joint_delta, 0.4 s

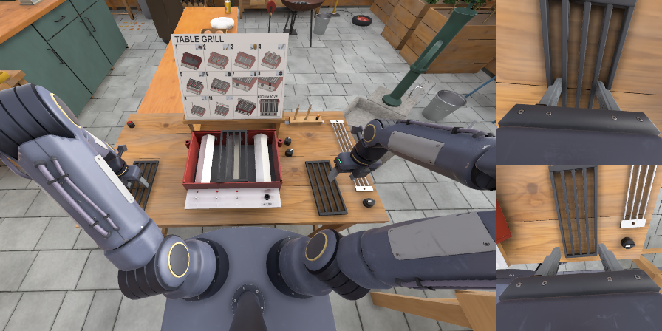R joints 32 2 15 121 -24 54 -5, 323 -334 964, 0 0 -100, 3 -100 0, 68. L joints 10 33 -38 104 8 36 -46, 368 460 833, 0 0 -100, 0 -100 0, 60. Torso joints 504. Base. Camera 41 -1 1504, 53 -1 -85, -2 -100 0

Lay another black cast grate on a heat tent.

R498554493503465452534500 L452458473505472540531490 B500500500
